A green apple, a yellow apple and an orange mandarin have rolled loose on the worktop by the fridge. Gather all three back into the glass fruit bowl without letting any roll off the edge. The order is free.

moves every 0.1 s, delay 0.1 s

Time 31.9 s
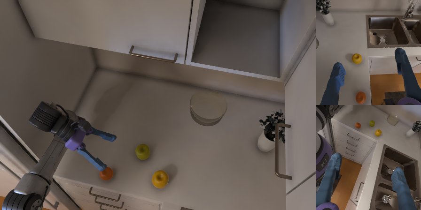C556 R446686205516559579599487490100e412718120 L458701335578557474486476404100e408741383

hold
L502500500
L508500501498499502500
L519500502496496505500
L532502504494493508500
L545505507492490510500
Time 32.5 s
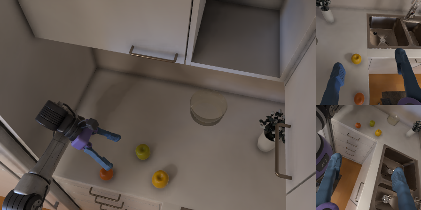C556 R446686205516559579599487489100e412718120 L466701336575562475494470405100e408737384

L558513513491485512500
L567523522492480513500
L573535533495476512500
L573546545499473511500
L567554560503470509500e512467491
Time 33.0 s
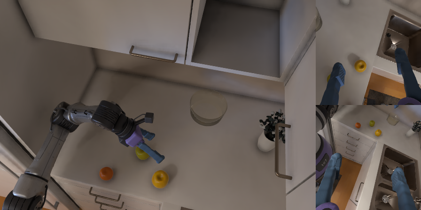C556 R446686205516559579599487489100e412718120 L503716349563577495538464415100e410720382

L556556574508469506500e514468489
L543551584514470503500e516472487
L529541588518473501500e518476486
L517527587521477500500e518478485
L508513580522482499500e518481485
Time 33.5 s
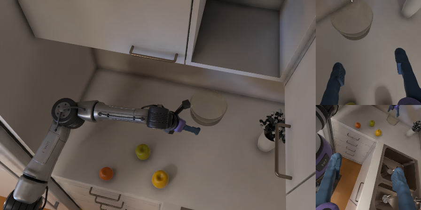C556 R446686205516559579599487489100e412718120 L525741393548575545578486439100e419705374

L503501568521487498500e516485486
L501493553518491498500e513489488
L500490538514494498500e510492491
L500492522509497499500
L500496509505499500500
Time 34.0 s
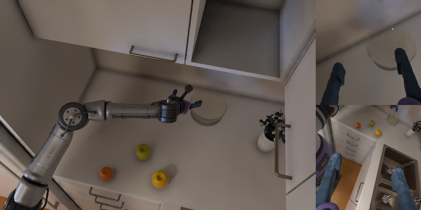C556 R446686205516559579599487489100e412718120 L527739418541557571587500450100e425699368

hold
hold
hold
R500504500e500504500 L500504500e500504500
R500512500e500512500 L500512500e500511500
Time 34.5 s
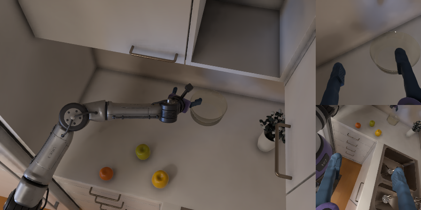C556 R446687205516559579599487490100e411718120 L527739419541556572587500451100e426700368

R500519500e500518500 L500519500e500517500
R501521500e500520500 L500521500e500519500
R500518500e500518501 L500518500e500519500
R500511500e500512501 L500511500e500514499
R500503500
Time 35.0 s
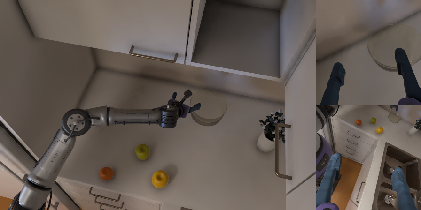C556 R446696205516559579599487489100e411728120 L527749419541556572587500451100e426709368

hold
hold
hold
hold
L504503507501500499460
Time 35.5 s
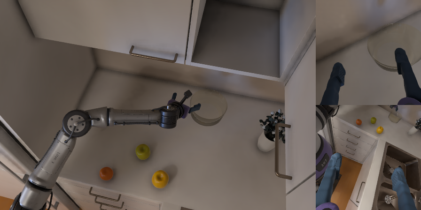C556 R446696205516559579599487489100e411728120 L527748419541556572587500451100e426709368

L508506516503500498460
L512510525507500496460
L515511530509499495460
L516512530507499496478
R500500500 L514512527504500497500
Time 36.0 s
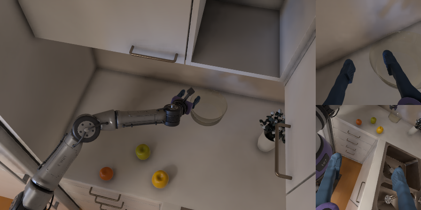C556 R446696205516559579599487489100e411728120 L534753432543545578588500452041e435716364

L511513522
L508515517
L506517510
L504519505
L501516502
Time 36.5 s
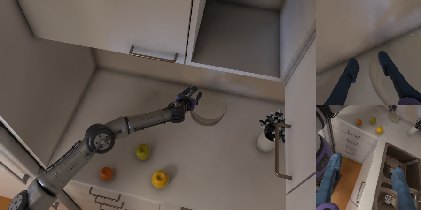C556 R446696205516559579599487489100e411728120 L538762440544544578587499452041e443726361

L500512501
L500507501
L500502500
hold
L499500500500500500460
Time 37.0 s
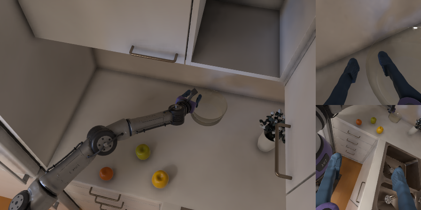C556 R446696205516559579599487489100e411728120 L539766440544544578587499451041e444728361

hold
hold
hold
hold
hold
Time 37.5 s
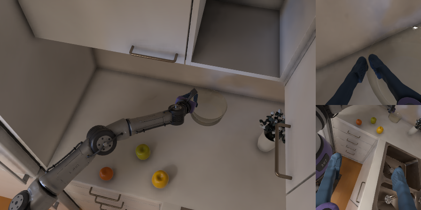C556 R446696205516559579599487489100e411728120 L538766440544544578587499452004e444728361

hold
L499499497
L497500494
L494500489
L491500485
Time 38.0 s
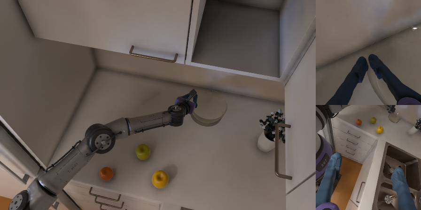C556 R446696205516559579599487490100e411728120 L537765438544543579588498452004e441724362

L488500480500501502500
L486501476
L483501471
L481501466
L478501463
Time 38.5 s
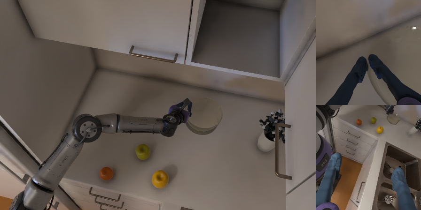C556 R446696205516559579599487490100e412728120 L528765423545543579587498452004e429715369

L477501461
L477501462
L479501465
L482501470e491489499
L485501474
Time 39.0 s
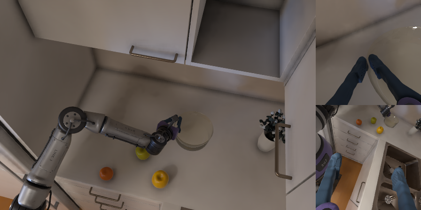C556 R446696205516559579599487490100e412728120 L516765404545543578587498451004e419710372

L488501479
L490501484
L493501489
L496501492
L498501496
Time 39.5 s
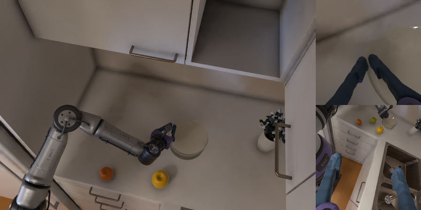C556 R446696205516559579599487490100e411728120 L511765396544543579588498452004e417708372

hold
hold
L500501500500501502524
hold
hold
